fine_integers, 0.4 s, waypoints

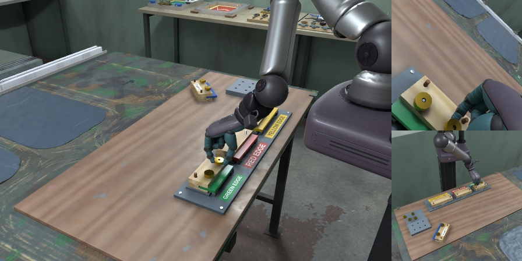R 356 157 61, -1 2 -100, 93 37 0, 10, tips 15 28 124, 15 62 125, 7 45 63, -10 43 56, -22 42 51. Base. Camera -96 808 602, 55 -67 -50, -77 -64 1
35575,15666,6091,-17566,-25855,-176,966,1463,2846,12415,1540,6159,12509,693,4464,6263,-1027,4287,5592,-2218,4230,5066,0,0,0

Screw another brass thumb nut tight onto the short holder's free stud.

35446,15435,5907,-28325,-13611,44,0,1759,4847,11795,1822,4466,11921,691,4472,6265,-1061,4233,5580,-2180,4230,5054,4,-11,3
